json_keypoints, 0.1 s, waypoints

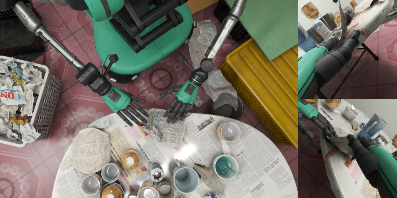R 356 -289 459, 21 5 -98, 94 25 21, 29, tips 55 104 75, 27 143 97, 4 153 102, -18 145 97, -40 123 85. L 458 -116 355, 10 -41 -91, -37 83 -42, 46, tips 83 -88 69, 27 -144 96, 4 -153 102, -17 -143 99, -40 -123 85. Camera 495 -291 1375, -12 9 -99, 58 81 0
{"right": {"points": [331.8, -295.9, 576.6, 333.2, -295.6, 454.1, 379.7, -283.2, 464.6], "thumb": [55.1, 103.9, 74.6], "index": [26.6, 143.3, 96.6], "middle": [4.2, 153.0, 101.8], "ring": [-17.6, 144.9, 97.4], "little": [-39.7, 123.1, 85.1]}, "left": {"points": [446.3, -66.5, 463.5, 446.4, -88.8, 341.1, 470.6, -143.3, 368.7], "thumb": [82.6, -87.9, 69.0], "index": [26.9, -143.8, 96.4], "middle": [4.3, -153.3, 102.1], "ring": [-16.9, -143.1, 99.1], "little": [-39.8, -123.0, 85.0]}}

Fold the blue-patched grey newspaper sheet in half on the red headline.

{"right": {"points": [331.8, -295.7, 577.1, 333.1, -295.4, 454.6, 379.8, -283.1, 465.1], "thumb": [56.0, 103.8, 74.6], "index": [26.5, 143.5, 96.9], "middle": [4.2, 153.2, 101.6], "ring": [-17.9, 144.1, 97.9], "little": [-39.7, 122.6, 85.6]}, "left": {"points": [445.7, -69.4, 485.6, 444.8, -91.0, 362.6, 470.2, -148.4, 392.0], "thumb": [86.6, -84.8, 65.6], "index": [27.0, -144.3, 96.1], "middle": [3.7, -152.7, 102.1], "ring": [-17.3, -142.5, 99.7], "little": [-39.7, -123.0, 85.1]}}
